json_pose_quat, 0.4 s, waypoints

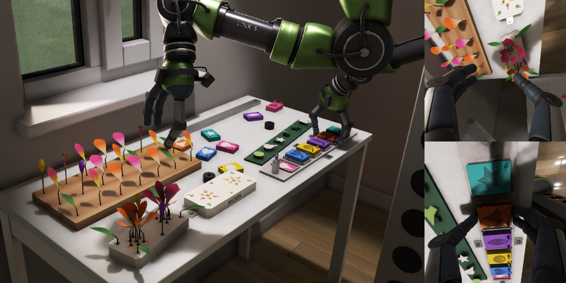R 256 -209 28, 0 0 -100, -100 0 0, 61, tips 0 -40 145, 12 38 147, -12 39 146. L 316 421 221, 24 14 -96, -92 35 -18, 64, tips 0 41 146, 12 -40 147, -12 -40 147. Base. Camera -318 1021 608, 58 -69 -43, -76 -65 4
{"right": {"position": [0.256, -0.209, 0.028], "rotation": [0.001, -0.706, 0.709, 0.002], "gripper": 0.061, "thumb": [0.000, -0.040, 0.145], "index": [0.012, 0.038, 0.147], "middle": [-0.012, 0.039, 0.146]}, "left": {"position": [0.316, 0.421, 0.221], "rotation": [0.140, -0.570, 0.809, -0.012], "gripper": 0.064, "thumb": [0.000, 0.041, 0.146], "index": [0.012, -0.040, 0.147], "middle": [-0.012, -0.040, 0.147]}, "base": [0.000, 0.000, 0.000]}

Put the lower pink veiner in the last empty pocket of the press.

{"right": {"position": [0.258, -0.210, 0.047], "rotation": [0.001, -0.702, 0.712, 0.002], "gripper": 0.062, "index": [0.012, 0.039, 0.147], "middle": [-0.012, 0.039, 0.147]}, "left": {"index": [0.012, -0.039, 0.147]}}
